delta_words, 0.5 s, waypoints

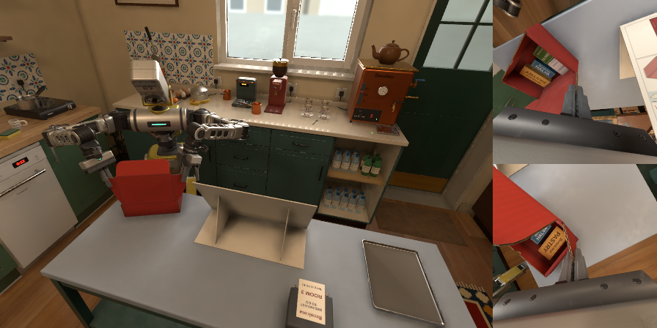R -534 607 774, 34 92 -20, -51 0 -86, 2. L -249 603 811, -29 92 -27, 66 -1 -75, 2. Base. Camera 800, 1 54 84, 100 -3 0

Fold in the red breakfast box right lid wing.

R right 29 down 6 away 30 tipnear 4 cw 45 tipright 3 close 2 L left 39 down 10 away 24 tipnear 5 ccw 50 tipleft 2 close 2 B500500500
